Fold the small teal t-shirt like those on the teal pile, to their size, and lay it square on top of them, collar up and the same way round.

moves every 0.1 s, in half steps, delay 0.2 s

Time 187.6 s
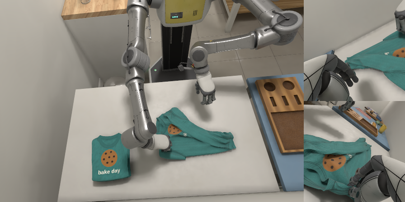C563 R494724301500600500600500501000t519553631i527562636m507560635r489554632e469660383 L545705355500600500461500592045t514479634i524419635m506419635r489418631e622640397

Rt504533479m498486493
Rt504533479 Lt500498500i500501500m500501500r500501500
Rt504533479 L492498501t500497500r500502500
Rt504533479 L480498498500498500500t501490498i500505499m500503499
Rt504533479 L464500495t500499500i501500500m500501500
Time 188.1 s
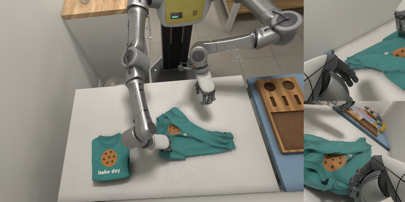C563 R494724301499600500600501501000t519553631i527562636m505560635r489554632e469661383 L545705355500600500461500592044t514479634i524419635m506419635r489419631e622640397

Rt504533479 L448502494500496500500t500503500i501500500
Rt504533479 L435506491500496500500
Rt504533479 L425510488500496500500e421512483
Rt504533479e508498499 L423516488500496500500e417514487
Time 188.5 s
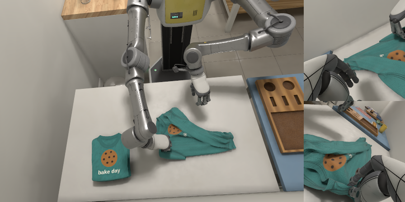C563 R494725301499600500600501501000t519553631i527562636m505559635r489554632e468661384 L536705353500600500458500591040t514477634i525420635m506421635r489420631e610642393

Rt504533479i493472486 L425520488498496502500e418518491
Rt504533479 L431524488498496502500
Rt504533479 L437526489
Rt504533479 L443534487
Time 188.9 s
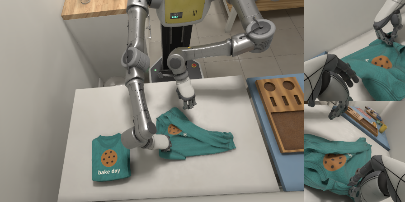C563 R494724301499600500600501501000t519553631i527562636m505559635r489554632e469660383 L519710350500600501456499590041t514478634i525421635m506421635r489420631e592645391

Rt504533479 L447540488
Rt504533479 L460548493
Rt504533479 L474552496
Rt504533479 L490546497e480528504
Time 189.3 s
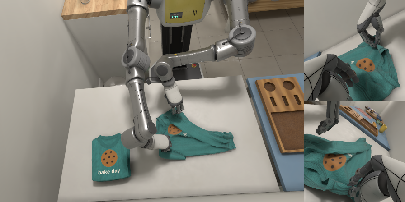C563 R494725301499600500600501501000t519553631i527562636m505559635r489554632e469660383 L506718347500600501455499589041t514478634i525421635m506421635r489420631e579652392

Rt504533479 L500538500
Rt504533479 L502524502
Rt504533479 L502516504
Rt504533479 L502508502
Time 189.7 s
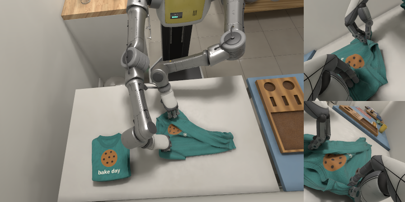C563 R494725301499600500600501501000t519553631i527562636m505559635r489554632e468661384 L503728346500600501455500589041t514478634i525421635m506421635r489420631e576657393

Rt504533479
Rt504533479 L502498502
Rt504533479
Rt504533479
